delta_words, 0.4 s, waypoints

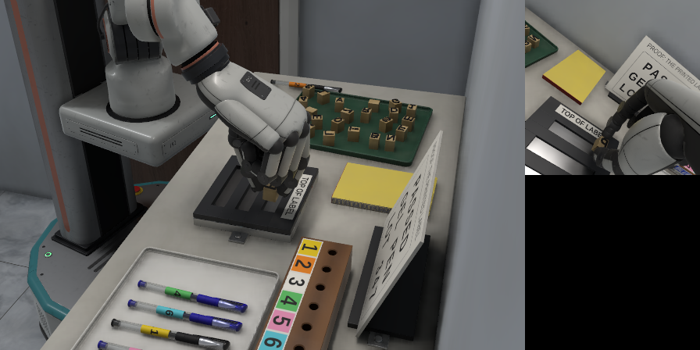R -1 528 769, -3 100 1, 95 3 -30, 2, tips 30 49 177, 31 86 179, 7 57 90, -14 54 83, -30 53 78. Camera 598, -1 55 83, 100 2 0

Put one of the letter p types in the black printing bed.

R right 1 away 1 tipaway 0 close 2t501504499i500496499m500500500r500500500l501500500
